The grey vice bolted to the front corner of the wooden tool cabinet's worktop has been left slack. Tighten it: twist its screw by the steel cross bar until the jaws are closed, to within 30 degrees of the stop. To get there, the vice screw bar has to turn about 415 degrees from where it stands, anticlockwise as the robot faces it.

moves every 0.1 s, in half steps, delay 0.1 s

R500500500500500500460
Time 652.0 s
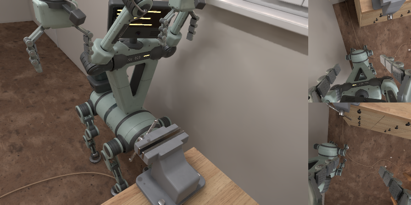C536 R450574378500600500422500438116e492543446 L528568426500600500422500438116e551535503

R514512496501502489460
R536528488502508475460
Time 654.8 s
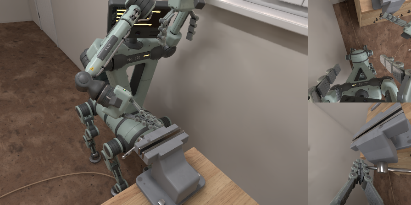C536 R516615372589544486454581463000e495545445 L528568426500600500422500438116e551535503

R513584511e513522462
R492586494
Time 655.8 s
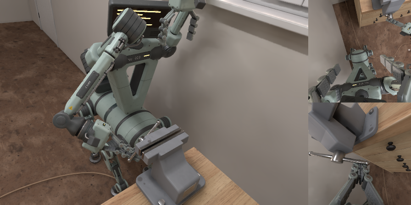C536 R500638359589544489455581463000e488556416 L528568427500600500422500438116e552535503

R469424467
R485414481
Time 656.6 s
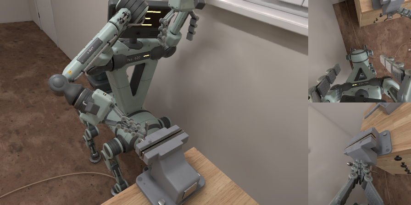C536 R505610361588545487454581463000e489546433 L528568426500600500422500438116e551535503

R561516552e521494557
R550530543e501490537
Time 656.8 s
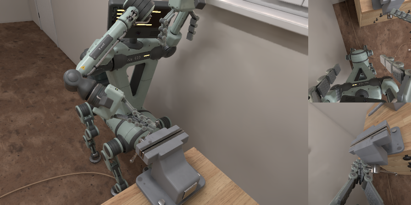C536 R512610366588545486454581463000e494546440 L528568426500600500422500438116e551535503

R538536534e505498517
R524534521e509506504
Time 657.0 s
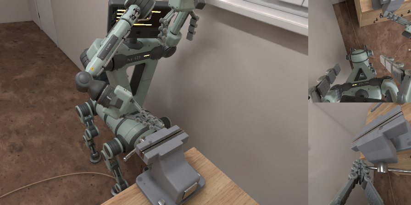C536 R517614371589544487454581463000e495545445 L528568426500600500422500438116e552535503

R513528511
R505514503
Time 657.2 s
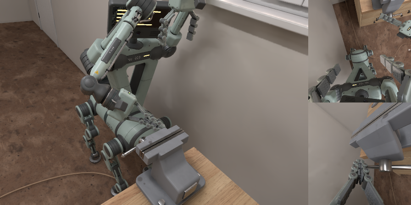C536 R519617372589544487454581463000e495545445 L528568426500600500422500438116e552535503

hold
hold
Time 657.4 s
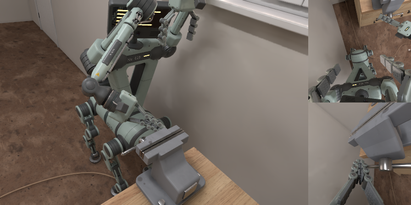C536 R519618372589544487454581463000e496546445 L528568426500600500422500438116e552535503

R485486498
R469474500500500500540
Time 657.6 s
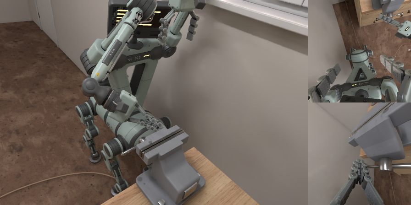C536 R519618372589544488454581463000e496546445 L528568426500600500422500438116e551535503

R453470510500500500540
R442476523500500500540
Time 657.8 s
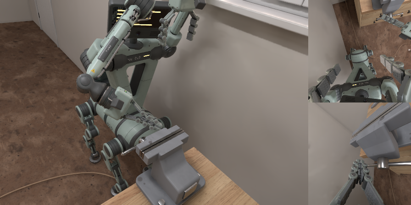C536 R515615372589544487454581463000e494544445 L528568426500600500422500438116e552535503

R429478535500500500540
R422480541500500500540e477484508
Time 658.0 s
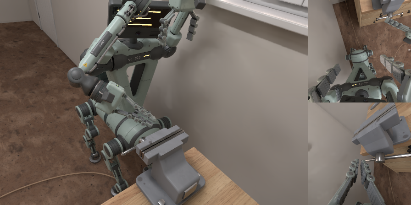C536 R508612376589544487454581463014e491542446 L528568426500600500422500438116e552535503

R426482542500498500540e490494503
R440488538500498500540e501502496
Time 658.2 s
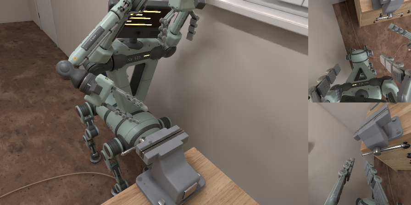C536 R497609381589544487454581463048e488540448 L528568426500600500422500438116e552535503

R464494522500500500540e505504495
R489498507500500500540
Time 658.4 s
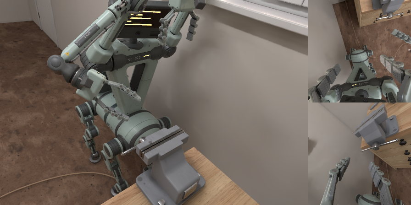C536 R493608384589544487454581463070e488540447 L528568426500600500422500438116e552535503

R500502500502498499539
hold
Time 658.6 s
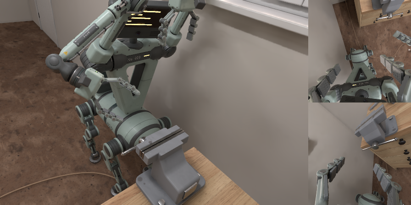C536 R492608384589544487454581463097e489540447 L528568426500600500422500438116e552535503

R500500500
hold
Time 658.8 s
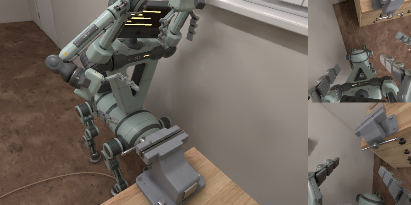C536 R492609384589544488455581463116e489540446 L528568426500600500422500438116e552535503

hold
hold
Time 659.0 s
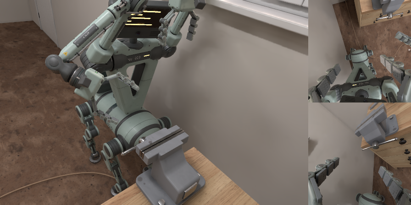C536 R493608384589544488455581463116e489540446 L528568426500600500422500438116e552535503

hold
hold
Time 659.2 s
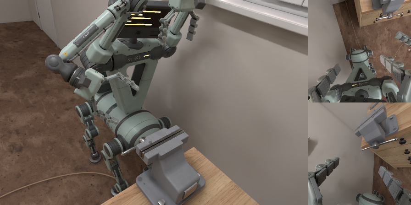C536 R492608384589544488455581463116e489540447 L528568426500600500422500438116e552535503

hold
hold
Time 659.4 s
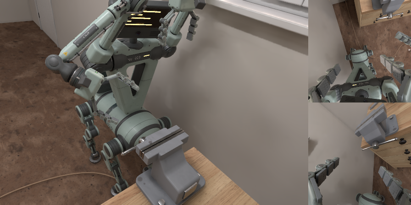C536 R493608384589544488455581463116e489540447 L528568426500600500422500438116e552535503

hold
hold
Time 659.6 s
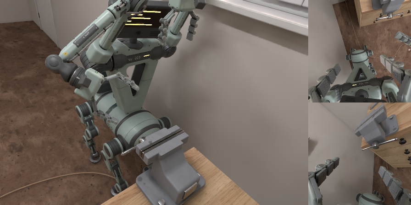C536 R493608384589544488455581463116e489540447 L528568426500600500422500438116e552535503

done
